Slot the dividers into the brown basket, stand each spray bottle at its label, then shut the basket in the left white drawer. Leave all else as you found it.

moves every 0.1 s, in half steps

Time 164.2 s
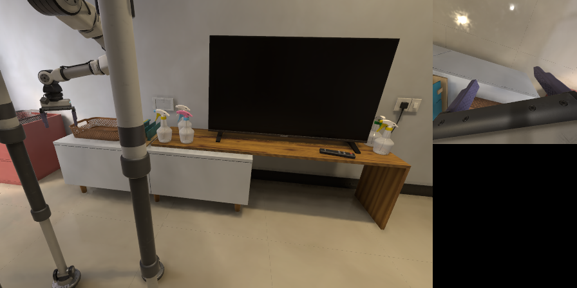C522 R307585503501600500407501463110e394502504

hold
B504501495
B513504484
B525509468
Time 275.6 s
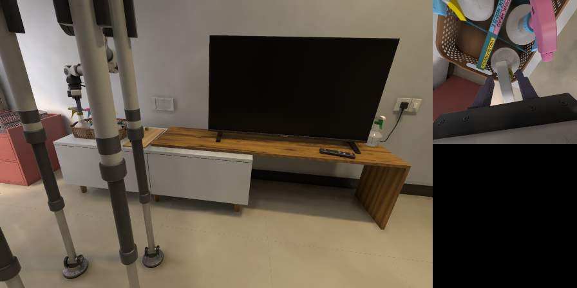C522 R288583577500600500548500413045e365509534

R503478499
R508460495500504500500
R519450488499508502505
R539448476499516504500
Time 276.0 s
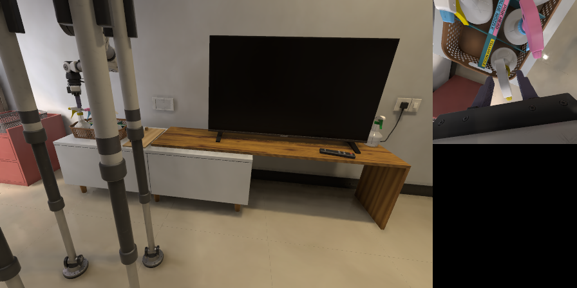C522 R289576576499600500546500411045e370507535

R559450462498522506500
R575456453496528505500e605514494
R585462449495534507500e613518485
R589466444495536507500
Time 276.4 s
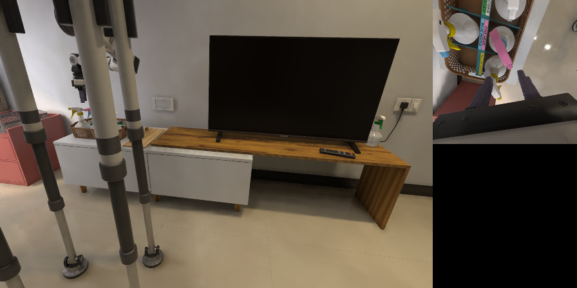C522 R304566567494600499528501404050e391510534

R589464444497536507500
R589464444497534507500
R589466444497534507500
R589466444497534507500
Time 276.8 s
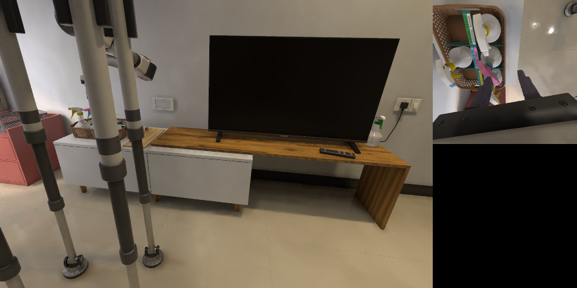C522 R320559557489599500506501400050e413517524

R589466446499536508500e588522435
R589464446499536508500e594500437
R589464446500534506500e596484438
R589464446500534506500e588492426
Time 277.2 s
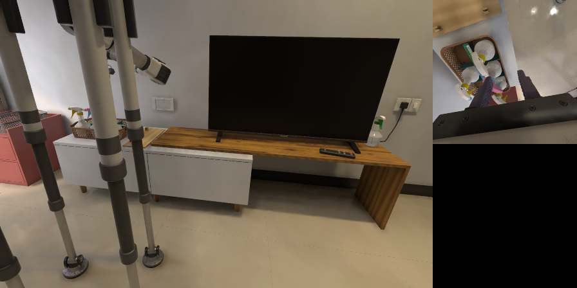C522 R341550544482598505477501403050e433518510

R588466448500534506500e586486419
R580468451502532507500e581474421
R572472456500528504500e567478425
R552480468500520504500e542492439
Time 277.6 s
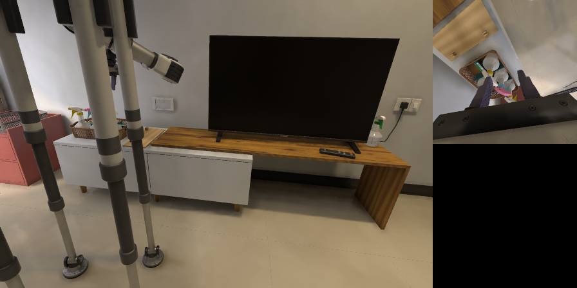C522 R358543534479597511455501411050e449515493

R533488480499512502500e524500460
R514494490500506500500
R505498498500502500500
hold
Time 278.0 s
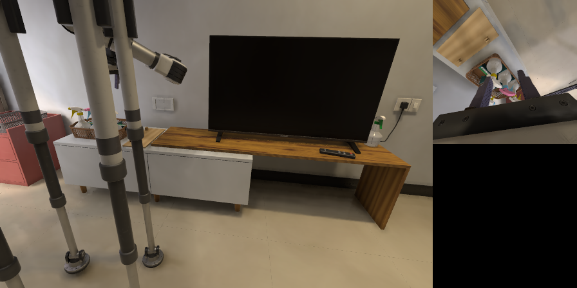C522 R362541531479597513450501413050e453515488

hold
hold
hold
B500498499
B500495498
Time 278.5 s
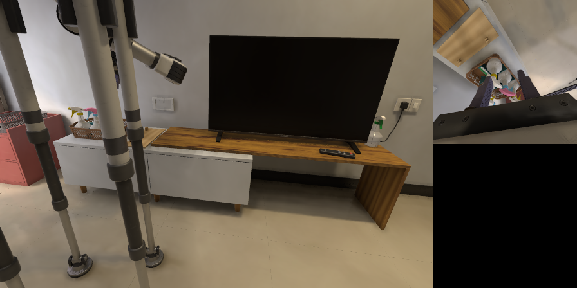C522 R363542531479597513450500414050e453515488

B500493498
B500491497
B501489496
B501487495
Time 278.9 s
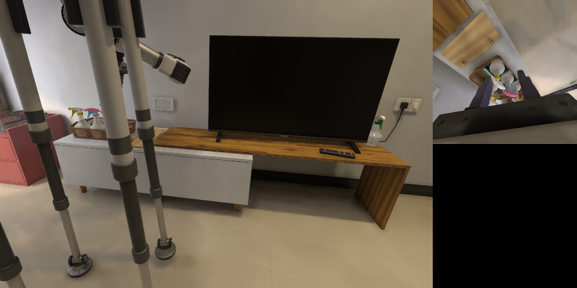C522 R368542532479597513449500414050e457515488

B501485495
B500484495
B500482494
B501480493
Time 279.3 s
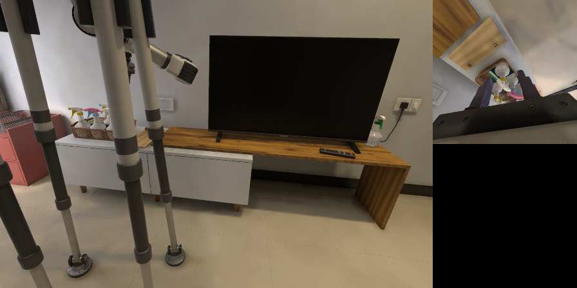C522 R376542534479597513448500415050e465515488

B501478492
B501476491
B501474491
B501472491
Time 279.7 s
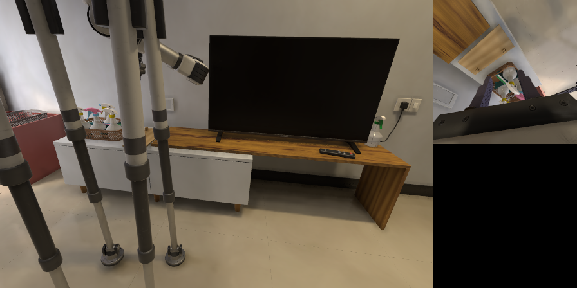C522 R390542536479597514446500416050e478515488

B501471490
B501470489
B501468488
B501466488
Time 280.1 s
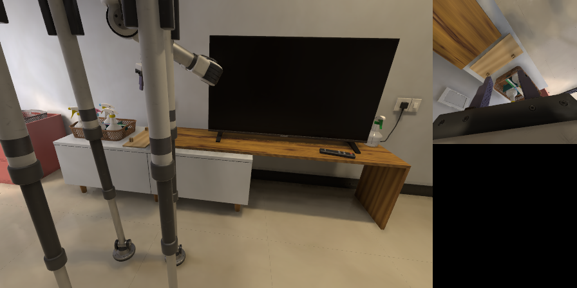C522 R405542538480597514443500418050e493515487

B501465488
B501464488
B501463487
B501461486
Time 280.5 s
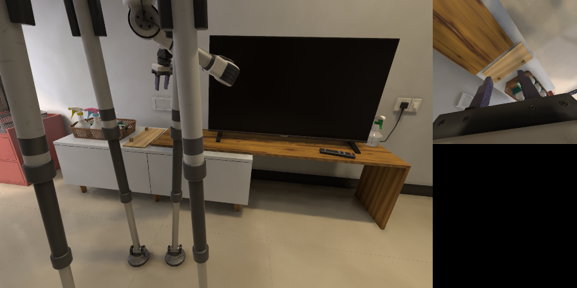C522 R425542540480597515440500420050e512515486

B501460486
B501459485
B501458485
B501457485
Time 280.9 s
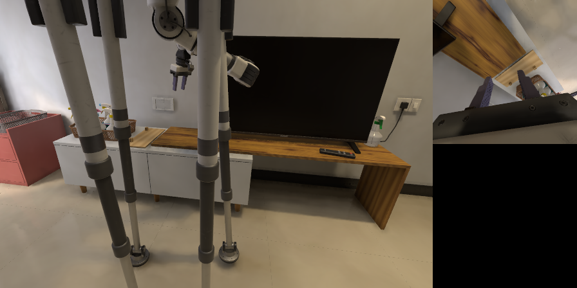C522 R451542541481597516436500423050e533515484

B501456485
B501456484
B501455484
B501454484
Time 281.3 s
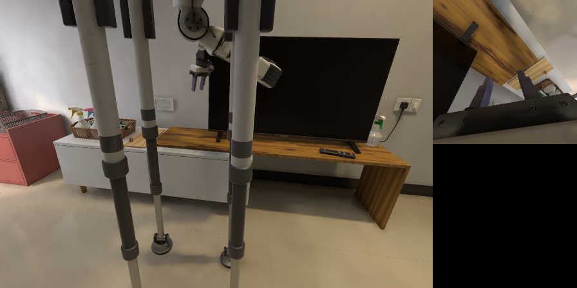C522 R476542542482597517433500426050e555515480

B501453484
B501453483
B501453483
B502453483
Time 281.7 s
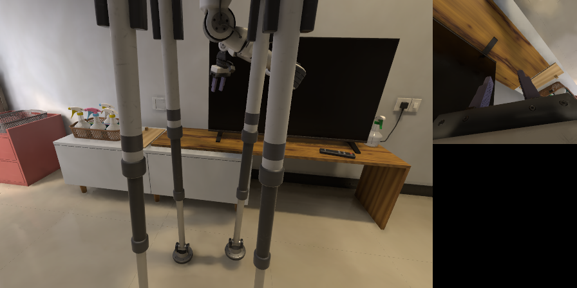C522 R503542540483597518429500429050e579515475

B502452483
B501452483
B501452483
B501452483
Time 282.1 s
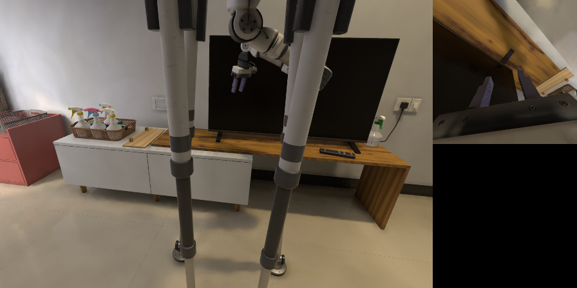C522 R530542538483597519426500433050e603515469

B501452484
B501452484
B501453483
B501453483
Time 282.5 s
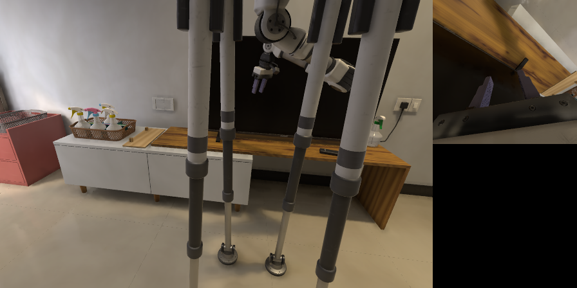C522 R557542534484597519423500436050e626515462

B502453484
B502454484
B501455484
B501456484
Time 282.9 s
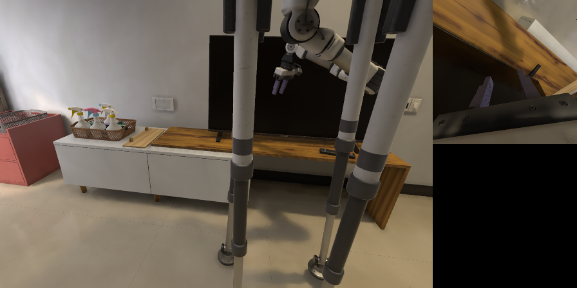C522 R583542529485597520420500440050e649515454

B501456484
B501457485
B501458485
B501459486
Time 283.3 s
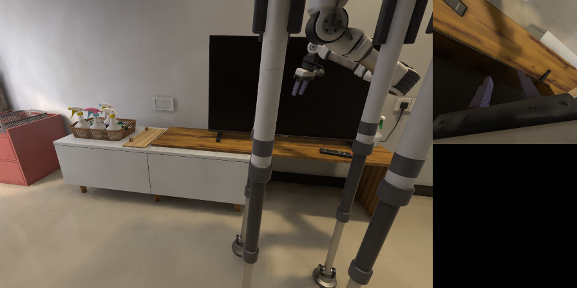C522 R607542524486597521417500444050e669515445

B501460486
B501461486
B501462487
B501464487
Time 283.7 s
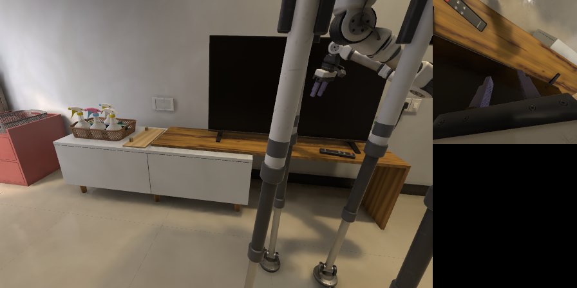C522 R626542518487597521415500447050e688515436

B501465488
B501466488
B501468489
B501470489
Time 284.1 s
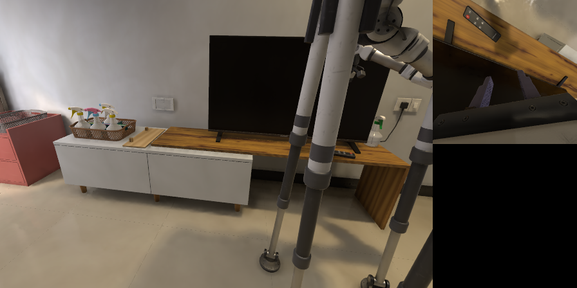C522 R647542511488597522413500450050e703515428

B501471490
B501472490
B501474491
B501476492
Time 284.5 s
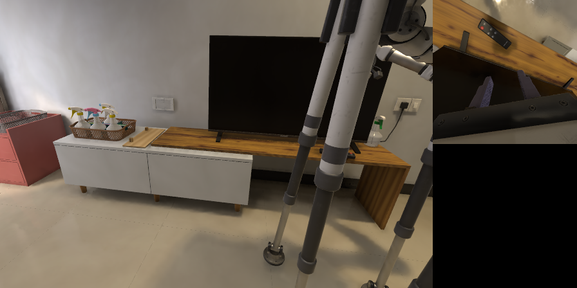C522 R662542506488597522412500453050e716515421

B501478492
B501480493
B500482493
B500483494
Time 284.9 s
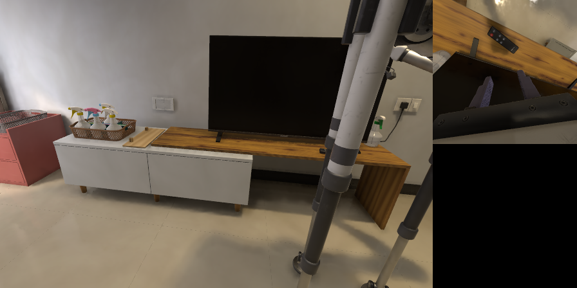C522 R673542502489597522411500455050e725515416

B501485495
B501487496
B500490496
B500491497
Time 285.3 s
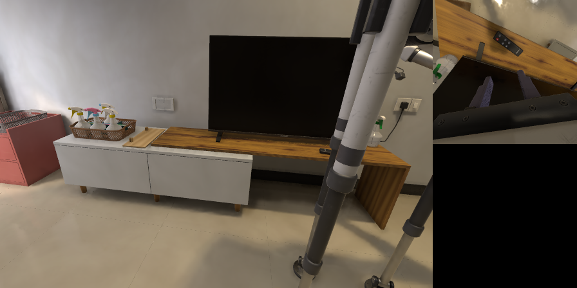C522 R680542499489597522410500456050e731515412

B500493497
B500495498
B500497499
hold
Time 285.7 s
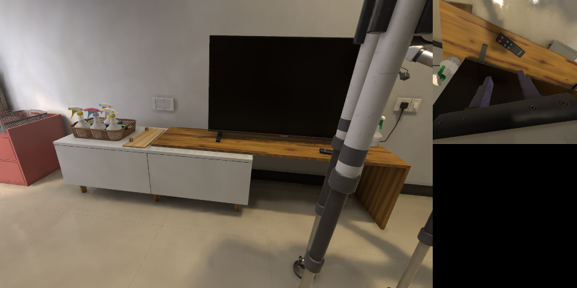C522 R683542497489597522410500457050e733515411

hold
hold
R511500504500502500500
R524500511500504500500
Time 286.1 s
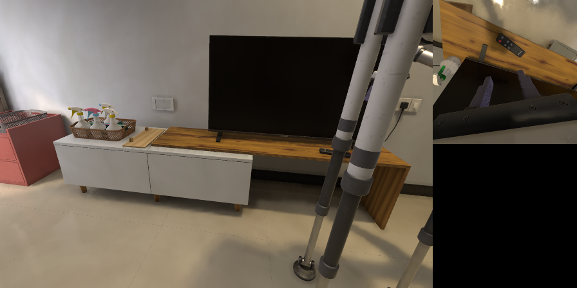C522 R684542498490597523410500457050e733515410

R546500519500506500500
R564500528500510500500
R582500537500514500500
R592498541500514500500
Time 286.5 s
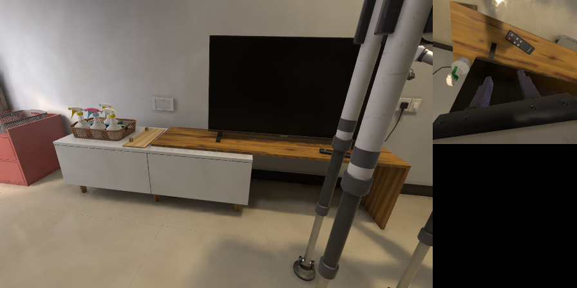C522 R697542504491597523407500464050e734513410

R597498543500514500500
R597500543501516498500
R599500543501516498500e511480517
R599498543503514499500e512478519
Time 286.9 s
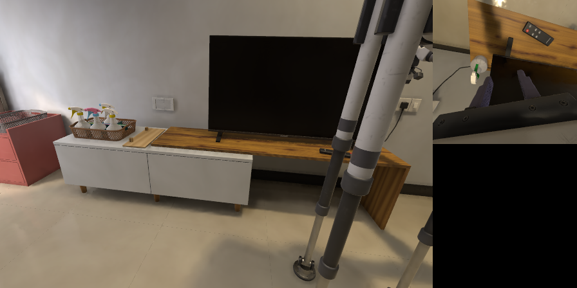C522 R717542513493597523403500474050e736510413

R597500543502514501500e512480526
R592504545500516500500e509484533
R582516550501516498500e507488539
R565530554501516498500
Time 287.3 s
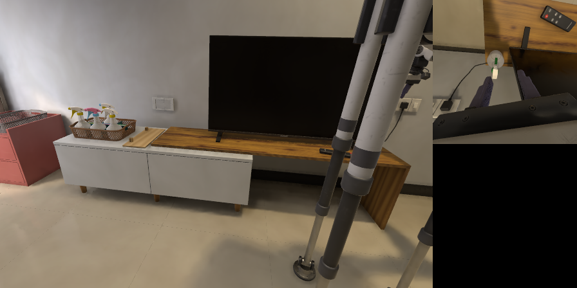C522 R735542521495597524401499483050e738506420

R547548558501516498500
R530562562501516498500
R517568562501514498500
R509562555500512500500
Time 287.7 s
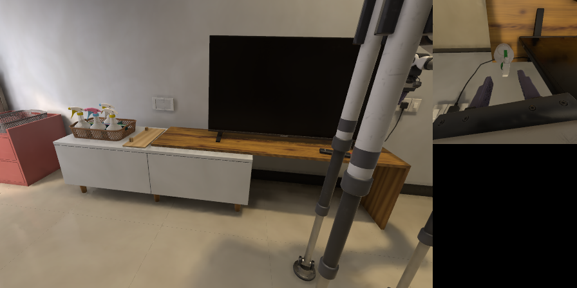C522 R744555535499597524400500495050e736509431

R505544538500508500500
R504528525
R502514511503502499500
hold
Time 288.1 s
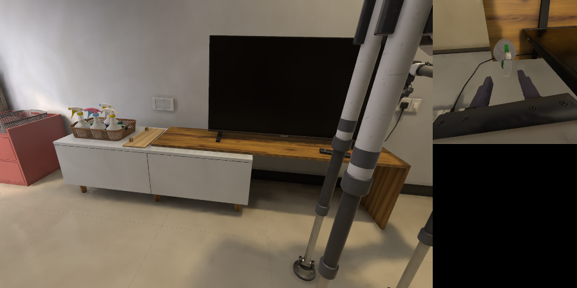C522 R745561541500597524400500499050e734511437

R498500499
hold
R499500502e503492503
R500504511500506500500
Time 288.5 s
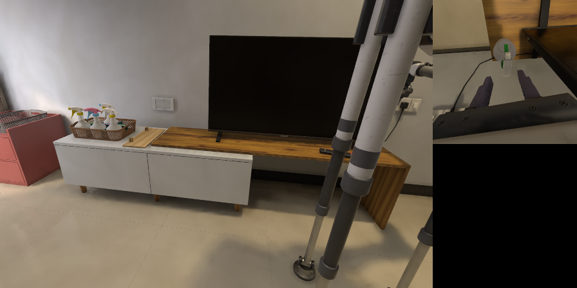C522 R745562541500597525400500499050e734511436

R499508521500510500500
R496522533500514500500
R499534538500518500500
R500548530500514500500
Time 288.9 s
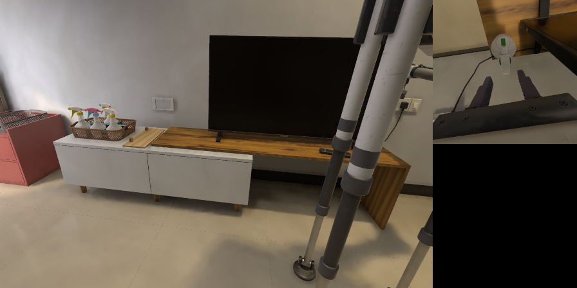C522 R745566547502597525400500509050e733512442

R500558517500508500500
R499556508500504500500
R499544504500502500480
R500530500e496506500
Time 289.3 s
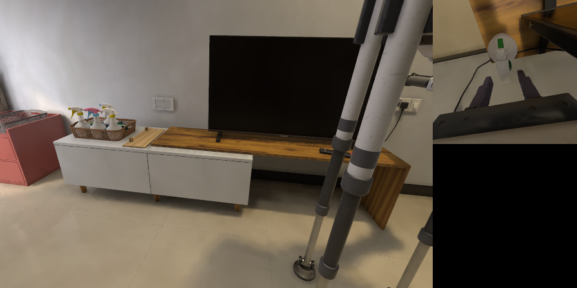C522 R745577549503597524401500514050e729516445

R501516498
R503506499
R500502500
hold
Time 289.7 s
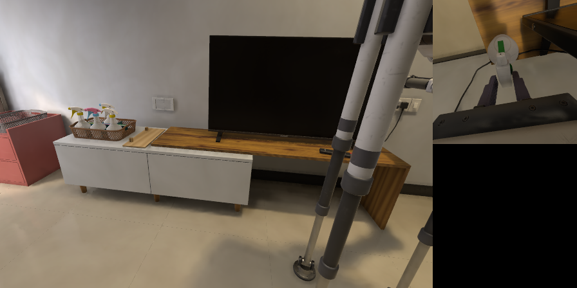C522 R745579549503597524401500514030e729516445

R500498500500500500470
hold
R500500500
hold
hold
